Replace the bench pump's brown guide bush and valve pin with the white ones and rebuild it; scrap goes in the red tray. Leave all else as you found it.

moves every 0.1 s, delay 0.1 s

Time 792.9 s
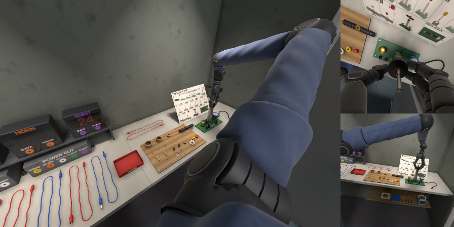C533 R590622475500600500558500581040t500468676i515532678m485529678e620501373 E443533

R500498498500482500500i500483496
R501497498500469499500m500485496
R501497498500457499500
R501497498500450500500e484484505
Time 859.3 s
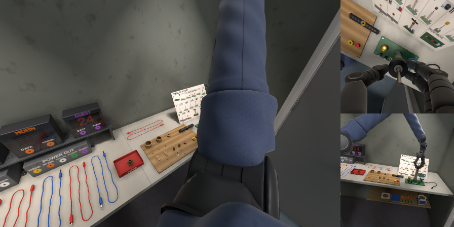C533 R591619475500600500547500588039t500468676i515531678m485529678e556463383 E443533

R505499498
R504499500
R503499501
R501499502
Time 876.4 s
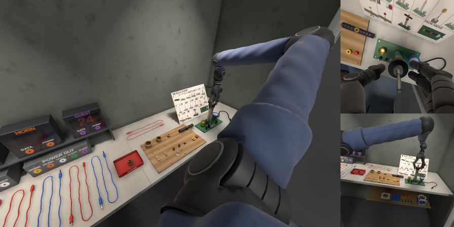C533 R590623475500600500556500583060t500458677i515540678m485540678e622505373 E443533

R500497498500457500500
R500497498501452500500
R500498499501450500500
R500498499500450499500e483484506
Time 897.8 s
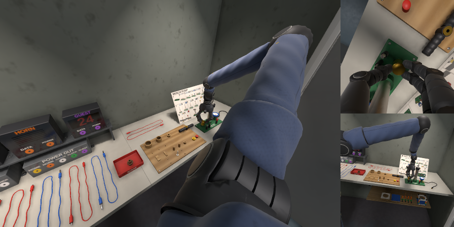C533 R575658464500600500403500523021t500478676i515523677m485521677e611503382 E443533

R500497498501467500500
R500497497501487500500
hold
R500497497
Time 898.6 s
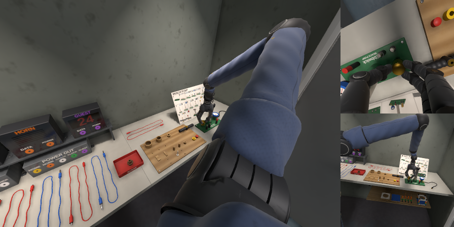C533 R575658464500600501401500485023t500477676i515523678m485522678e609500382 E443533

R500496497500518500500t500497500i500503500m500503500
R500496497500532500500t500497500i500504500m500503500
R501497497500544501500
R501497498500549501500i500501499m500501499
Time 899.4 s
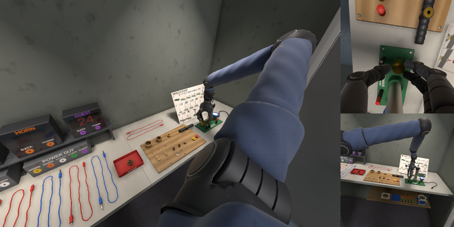C533 R575657463500600500451500587032t500472676i515527677m485526677e618509379 E443533

R499500498500548500500t500498501
R500501498500546500500i500501501
R499500499500539500500
R500499499500530500500
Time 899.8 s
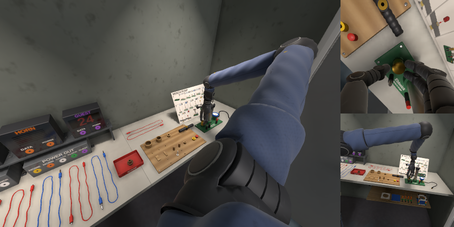C533 R574657463500600500516500599035t500471676i515528678m485528678e621515379 E443533

R500499499500516500500
hold
hold
Rt500501500i500499500m500499500
Rt500509500i500490500m500491500
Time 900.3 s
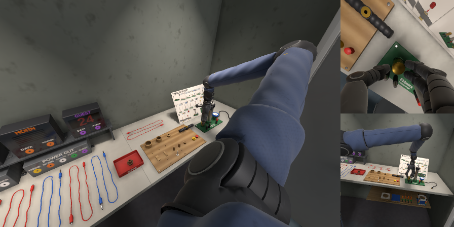C533 R574658463500600500530500595035t500471676i515528678m485528678e621516379 E443533

Rt500502500i500498500m500499500
Rt500507498i500494498m500495498
Rt500509496i500492497m500493497
Rt500511496i500491497m500492497
Ri500490497m500492498
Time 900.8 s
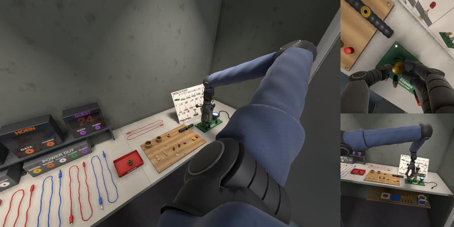C533 R574658463500600500530500595024t500477675i515524678m485522677e621516379 E443533

R500498499501487500500t500508498i500492498m500495499
R501498499501467500500
R501497499500455500500
R501498499500451499500t500509497i500491497m500494498
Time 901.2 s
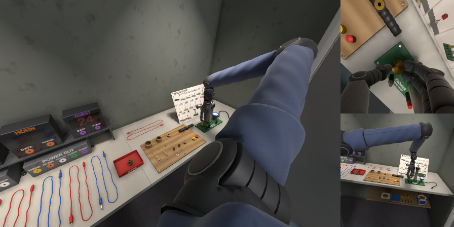C533 R575658463500600500489500599024t500477676i515524678m485522677e619513379 E443533

R500498499500450499500t500511496i500489497m500492498
R500498499500450500500t500512496
R501498499500450500500i500488497
R501497499500450500500
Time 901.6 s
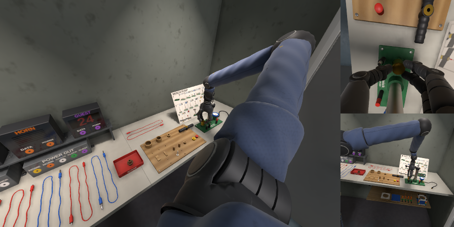C533 R575658464500600500423500564023t500477676i515524678m485522677e615507380 E443533

R500498499500450499500
R500498499500450499500
R500498499500452500500
R500498498500469500500
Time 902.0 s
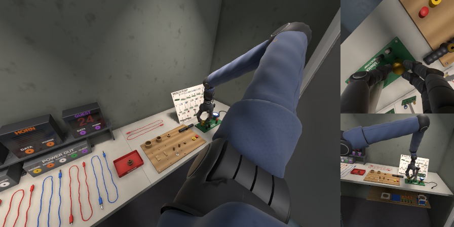C533 R575658464500600500400500494023t500477676i515524678m485522677e609501382 E443533

R500498498500489500500
R501498498500498500500
hold
Rt500509497i500491497m500493498
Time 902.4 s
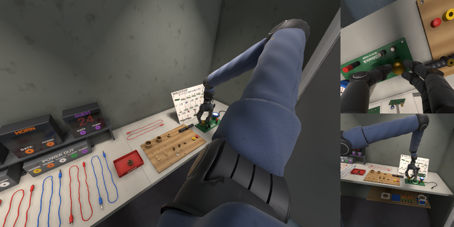C533 R575657464500600500401500483023t500477676i515524678m485522677e608500382 E443533

R500498497500502500500t500503499i500496499m500497499
R500498497500504500500t500499500i500501500m500501500
R501498497500510500500t500498500i500502500m500502500
R501497497500519500500t500497500i500504500m500503500
R500497497500533500500t500497500i500504500m500503500
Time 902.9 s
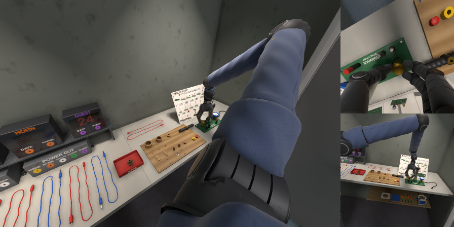C533 R575657464500600500400500494027t500475676i515525678m485524678e610501382 E443533

R500497498500545500500t500497500
R500497498500549500500m500502500
R500497498500549501500
R499498498500549501500t500499500
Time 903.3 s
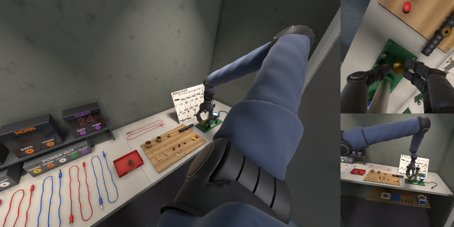C533 R575657463500600500418500557034t500472676i515529679m485527678e616507380 E443533

R500499497500548500500t500499500m500501500
R499499498500548500500t500499500
R499499499500548500500t500499500
R499500498500546500500
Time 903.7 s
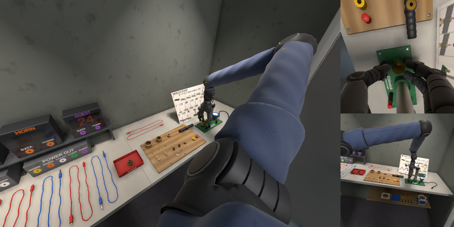C533 R575657463500600500478500598035t500471676i515529679m485528678e620513379 E443533

R499500498500539501500
R500500499500528501500
R501499499500514500500
hold
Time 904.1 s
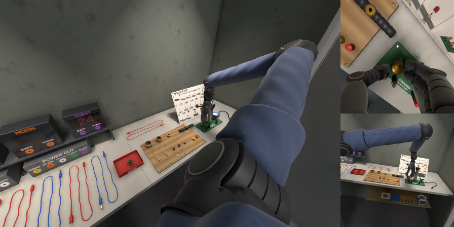C533 R574658463500600500529500596036t500470676i515529679m485528678e621516379 E443533

R500498499m500501500
hold
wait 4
Rt500505500i500493499m500495500
Rt500511500i500487499m500489500
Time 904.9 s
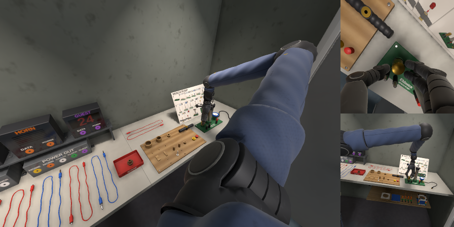C533 R574658463500600500530500596036t500470676i515529679m485528678e621516379 E443533

Rt500511500m500489500
R500499499t500501499i500498499m500499499
Rt500505497i500495497m500499498
Rt500510495i500492496m500495497
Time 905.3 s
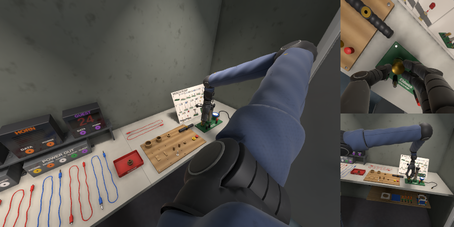C533 R574658463500600500530500596026t500475677i515524679m485522678e621516379 E443533

R500498499500494500500t500512496i500491497m500493498
R501498499501476500500t500512496i500489497m500492498
R501498499501459499500t500512496
R501497499500452499500t500513496i500489497
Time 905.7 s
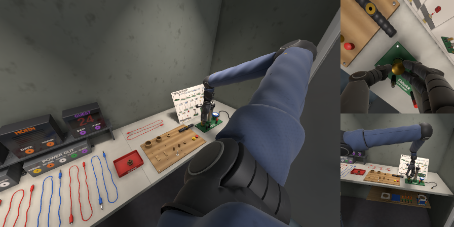C533 R574658463500600500505500600023t500476676i515523678m485521677e620514379 E443533

R501497499500451500500
R501498499500450500500i500488496
R501498499500450499500
R500497499500450499500
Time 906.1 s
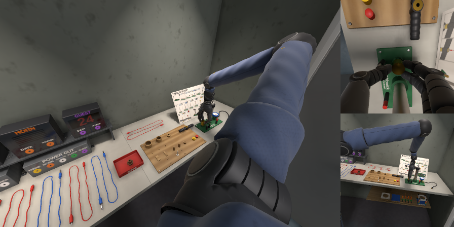C533 R575658463500600500435500576023t500477676i515523678m485522677e616508380 E443533

R500498499500450500500
R500498499500450500500
R500498499500450499500
R500498499500461499500
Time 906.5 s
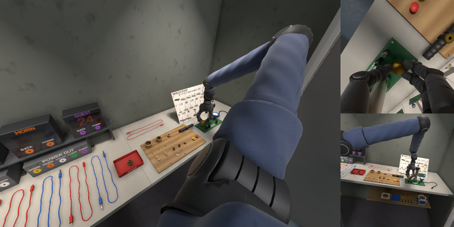C533 R575658464500600500400500510023t500477676i515523678m485522677e610502382 E443533

R500498499500481500500e491497506
R501498498
hold
Rt500511496i500489497m500493498
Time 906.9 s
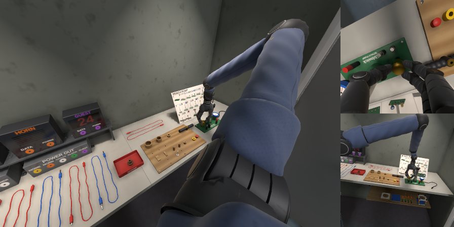C533 R575658464500600500401500483023t500477676i515523678m485522677e608500383 E443533

Rt500506498i500494499m500496499
R500498498500502500500t500501500i500499500m500499500
R500498498500508500500t500498500i500501500m500501500
R501497498500515500500t500497500i500503500m500503500
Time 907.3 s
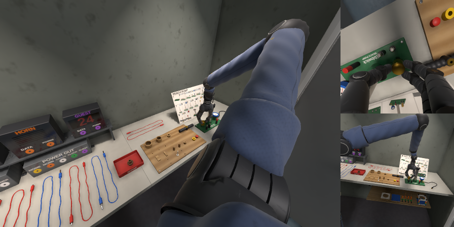C533 R575658464500600500401500489026t500475677i515524678m485523678e609501382 E443533

R501497497500526500500t500497500i500504500m500504500
R500496498501540500500t500497500
R500496498500548500500
R500497497500549501500t500498500m500501500
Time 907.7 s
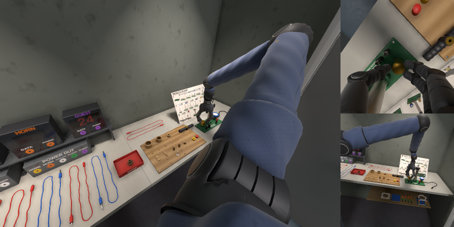C533 R575657464500600500409500542033t500472677i515528678m485526678e613505381 E443533

R499498498500549501500m500502500
R499498498500548500500t500499500
R500499498500548500500t500499500
R499500498500549501500
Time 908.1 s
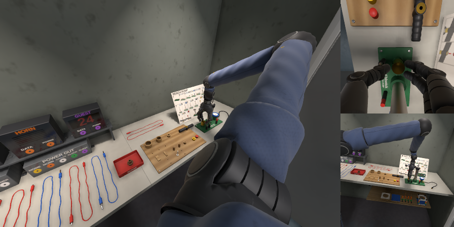C533 R575657463500600500462500593035t500471677i515528678m485528678e618511379 E443533

R499500498500548501500
R499500498500541500500
R499500499500533500500
R500500499500520500500
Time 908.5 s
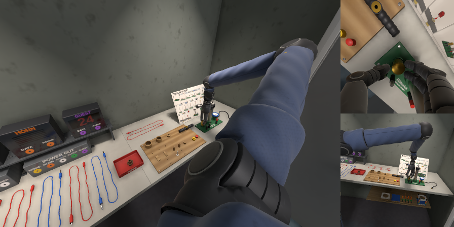C533 R574658463500600500524500597035t500470677i515528678m485528678e621516379 E443533

R501499499500507500500
hold
R500497499
Rt500502500i500497500m500498500
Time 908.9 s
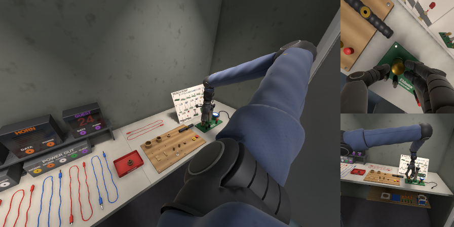C533 R574658463500600500530500595035t500470677i515528678m485528678e621516379 E443533

Rt500511500i500489500m500490500
Rt500503499i500498499m500498499
Rt500508498i500494498m500494499
Rt500511495i500491496m500493497
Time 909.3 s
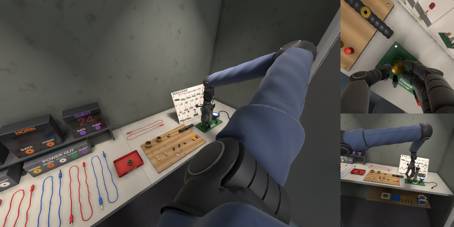C533 R574658463500600500530500595026t500475676i515524678m485523677e621516379 E443533

Rt500514495i500488496m500490497
R500498499500499500500
R501498499500484500500t500509497i500491498m500495499
R501497499500464500500i500492498m500496499
R501497499500453499500
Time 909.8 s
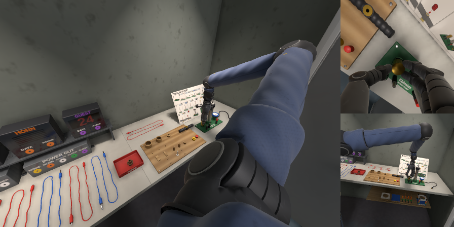C533 R574658463500600500513500599023t500476676i515523678m485521677e620514379 E443533

R501498499501450499500t500510497i500491497m500494498
R501498499500451500500t500512496i500489497m500493498
R501498499500451500500t500513496m500492498
R501498499500450500500
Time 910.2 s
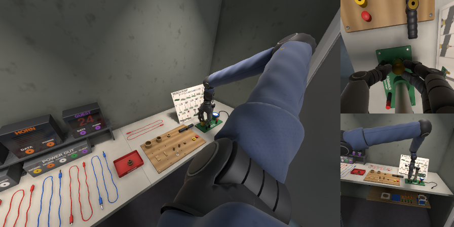C533 R575658464500600500441500581023t500477676i515523678m485521677e616509380 E443533

R500497499500450499500
R500498499500450499500
R500498499500449500500
R500498499500454500500
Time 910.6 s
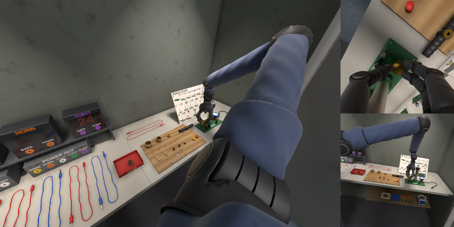C533 R575658464500600500402500518023t500477676i515523678m485521677e611503382 E443533

R500498499500473500500
hold
R500498498501499500500
Rt500507497i500492497m500495498
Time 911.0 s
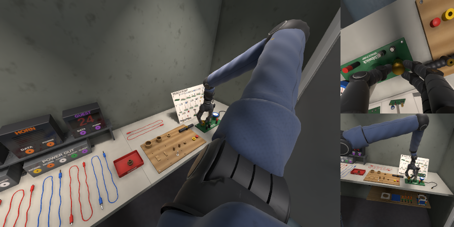C533 R575658464500600500401500484023t500477676i515523678m485521677e609501382 E443533

Rt500508497i500491497
Rt500506498i500493498m500496499
R501498498500501500500t500502500i500498500m500499500
R501498498500504500500t500499500i500501500m500501500
R501497498500512500500t500498500i500503500m500502500
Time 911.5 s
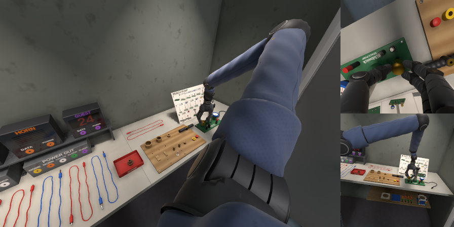C533 R575658464500600500401500485025t500476676i515524678m485522678e609501382 E443533

R501497498500521500500t500497500i500504500m500503500
R500497498500535500500t500497500i500504500m500503500
R500496498500546500500
R500497498500549501500m500502500
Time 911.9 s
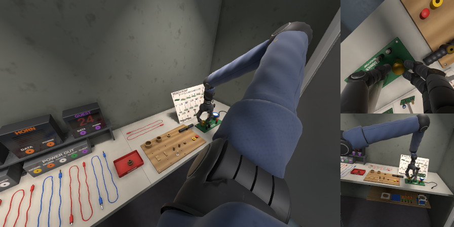C533 R575657464500600500404500527032t500472677i515527678m485525678e613505381 E443533

R500497498500548501500t500499500m500502500
R499498497500548500500t500499500
R499499497500549500500
R499499498500549501500t500499500m500501500
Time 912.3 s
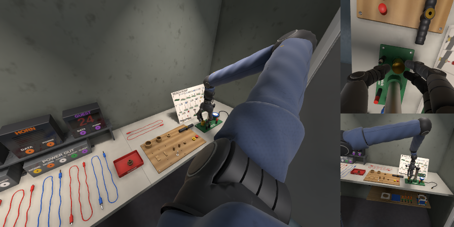C533 R575657463500600500447500585034t500471677i515528678m485527678e618510379 E443533

R499499499500548501500
R500500499500544500500
R499500499500537500500
R499500499500526501500
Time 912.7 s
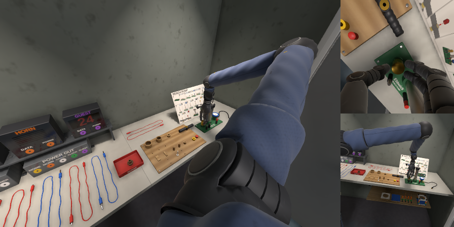C533 R574657463500600500514500599035t500470677i515528678m485528678e621516379 E443533

R500499498500512500500
hold
hold
Rt500503500i500496500m500497500
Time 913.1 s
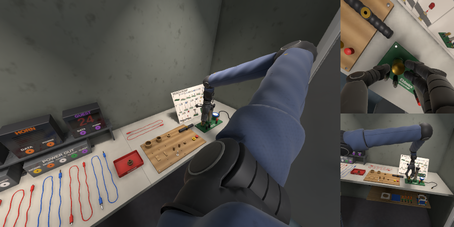C533 R574658463500600500530500595036t500470677i515528678m485528678e621516379 E443533

Rt500512500i500488500m500489500
Rt500503499i500497499m500498499
Rt500507497i500494498m500495498
Rt500511495i500491496m500494497
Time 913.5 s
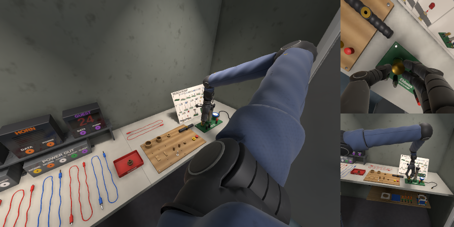C533 R574658463500600500530500595027t500475676i515524678m485524677e621516379 E443533

Rt500513495i500489496m500491497
R500497499500498500500t500509498i500492498m500494499
R501497499500481500500t500508498m500495499
R501497499500462500500i500493498
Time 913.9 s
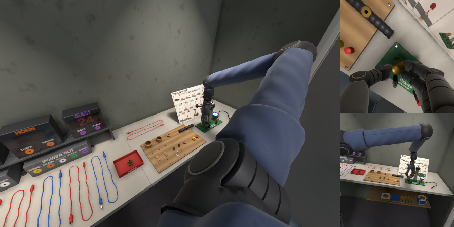C533 R574658463500600500518500598024t500476676i515524678m485522677e621516379 E443533

R501498499500454500500t500509497i500492498
R501498499500452500500t500510496i500491497m500494498
R501498499501452500500t500511496i500490497m500492498
R501498499501451499500t500512496i500489497
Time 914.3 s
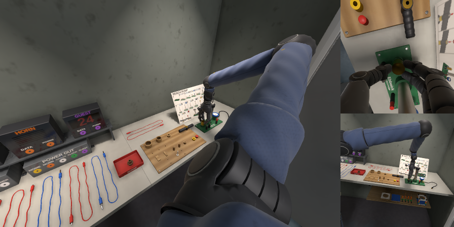C533 R575658463500600500449500586024t500477676i515524678m485522677e618510379 E443533

R501497499500450499500t500512496i500488497m500491498
R500497500500450499500i500488496m500491497
R500498499500450500500
R500498499500451500500
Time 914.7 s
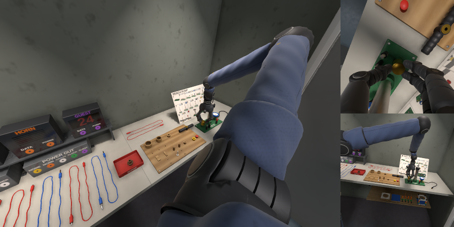C533 R575658464500600500404500527023t500477676i515524678m485522677e612504381 E443533

R500498499500455500500
R500498499500472500500
hold
hold
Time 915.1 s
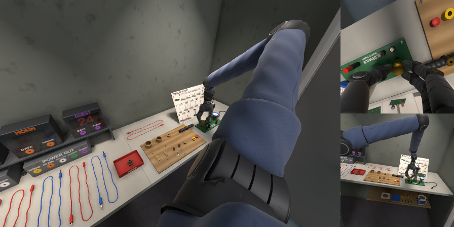C533 R575658464500600500401500483023t500477676i515523678m485521677e609501382 E443533

hold
Rt500506498i500494499m500496499
R501497498500504500500t500501500i500499500m500499500
R501497498500511500500t500499500i500501500m500501500
R501497498501520500500t500497500i500503500m500502500
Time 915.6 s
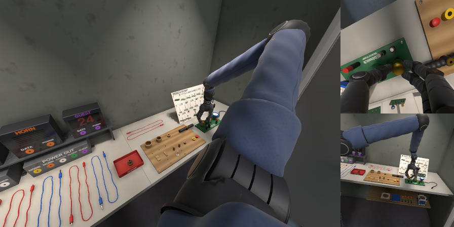C533 R575657464500600500401500488025t500476676i515524678m485523678e610501382 E443533

R501496497501534500500t500496499i500504499m500503499
R500496497500545500500t500497500
R500497498500549501500
R499498498500549501500
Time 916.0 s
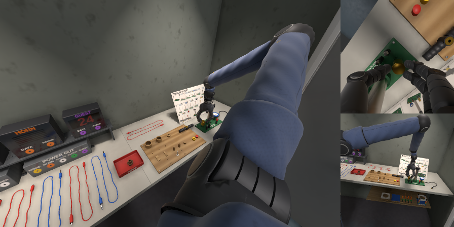C533 R575657464500600501409500542032t500472676i515528677m485526677e615506380 E443533

R499498498499548501500t500499500m500501500
R499499498499548500500i500500501m500502501
R499499498500548500500t500499500
R499499498500548500500m500502501
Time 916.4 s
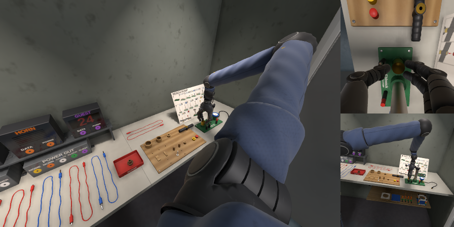C533 R575657463500600500462500593034t500471676i515528678m485527677e619512379 E443533

R499500498500545501500
R499500499500538500500
R500500499500527500500
R501499499500513500500
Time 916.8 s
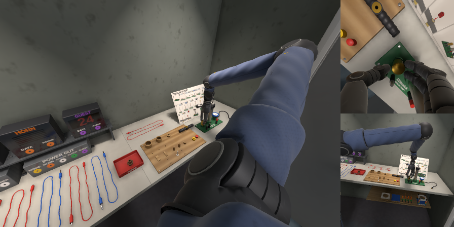C533 R574657463500600500524500597035t500471676i515528678m485528678e621516379 E443533

hold
R500498499t500499501
R500498499501500500500
Rt500499500
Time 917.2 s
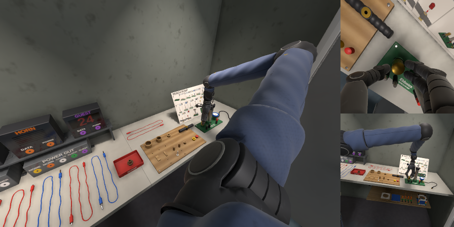C533 R574658463500600500530500595035t500470677i515528678m485528678e622517379 E443533

hold
Rt500508500i500493500m500494501
Rt500506500i500496500m500496500
Rt500505499i500496499m500496499
